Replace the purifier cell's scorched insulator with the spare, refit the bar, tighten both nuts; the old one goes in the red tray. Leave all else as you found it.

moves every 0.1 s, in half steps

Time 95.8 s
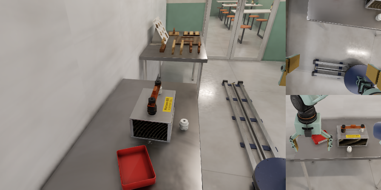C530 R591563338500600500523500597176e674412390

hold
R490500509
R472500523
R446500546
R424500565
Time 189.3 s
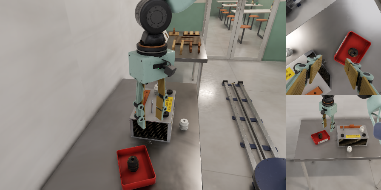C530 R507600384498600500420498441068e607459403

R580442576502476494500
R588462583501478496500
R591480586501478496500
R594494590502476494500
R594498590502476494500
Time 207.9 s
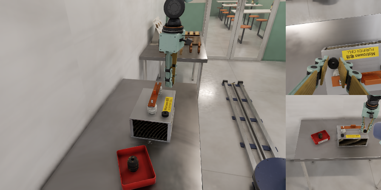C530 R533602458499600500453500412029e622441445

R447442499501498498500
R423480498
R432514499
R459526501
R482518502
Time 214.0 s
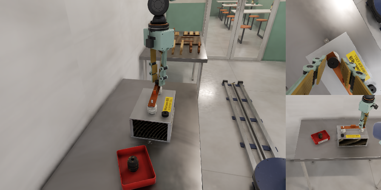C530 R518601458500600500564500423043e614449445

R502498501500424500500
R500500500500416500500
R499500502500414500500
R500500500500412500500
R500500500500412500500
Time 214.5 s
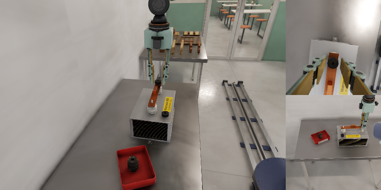C530 R518601458500600500599500485043e614449445

R500500500500414500500
R500500500500414500500
R500500500500414500500
R500500500500414500500
R500500500500414500500
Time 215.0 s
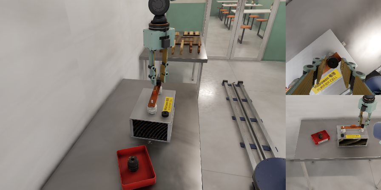C530 R518601458500600500581500559043e614449445

R500500500500412500500
R500500500500412500500
R500500500500412500500
R500500500500414500500
R500500500500414500500
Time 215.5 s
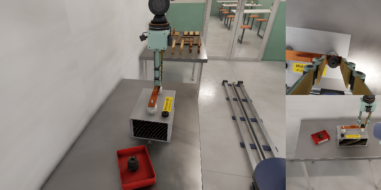C530 R518601458500600500516500599043e614449445

R500500500500414500500
R500500500500412500500
R500500500500414500500
R500500500500414500500
R500500500500414500500
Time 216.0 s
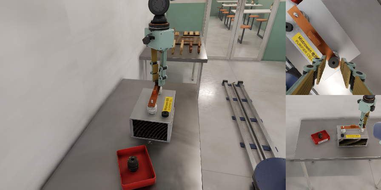C530 R518601458500600500442500582043e614449445

R500500500500414500500
R500500500500412500500
R500500500500412500500
R500500500500414500500
R500500500500414500500
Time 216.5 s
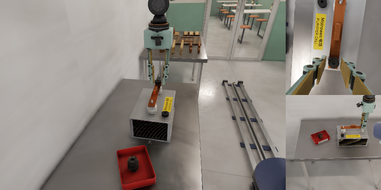C530 R518601458500600500402500517043e614449445

R500500500500414500500
R500500500500414500500
R500500500500412500500
R500500500500412500500
R500500500500414500500
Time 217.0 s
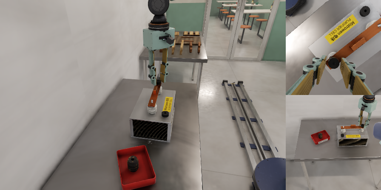C530 R518601458500600500418500443043e614449445

R500500500500414500500
R500500500500432500476
R500500500500462500500
R500502500500506500500
R500500500500550500500
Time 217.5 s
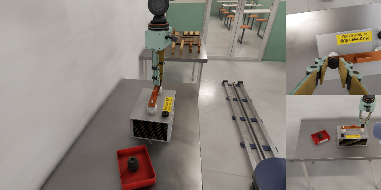C530 R518601458500600500453500412031e614449445

R500500500500578500500
R500500500500586500500
R502500501500586500500
R502500501500586500500
R502500501500586500500
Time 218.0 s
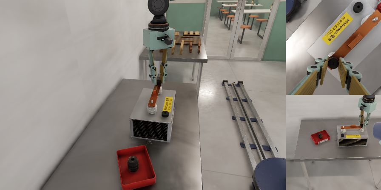C530 R518601458500600500408500461030e614449445

R502500501500586500500
R502500501500586500500
R502500501500586500500
R502500501500586500500
R502500501500586500500
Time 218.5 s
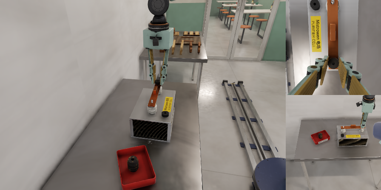C530 R518601458500600500410500544030e614449445

R504500501501586498500
R504500501501586498500
R504500501501586498500
R504500501500584500500
R504500500501586498500
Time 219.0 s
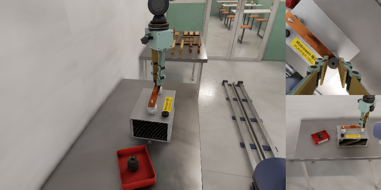C530 R518601458500600500459500591030e614449445

R504500500501586498500
R504500500501586498500
R504500500501586498500
R504500500501586498500
R504500500501586498500
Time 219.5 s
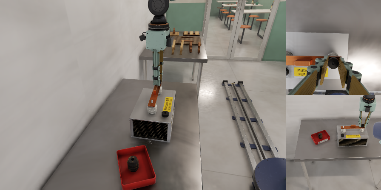C530 R518601458500600500541500591030e614449445

R504500500501586498500
R503500499501586498500
R503500499500586500500
R503500499498586499500
R503500499498586499500
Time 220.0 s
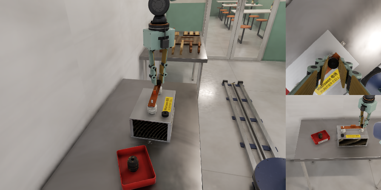C530 R518601458500600500593500537030e614449445

R503500499500586500500
R503500499500584500500
R503500499498586499500
R503500499498586499500
R501500498500586500500
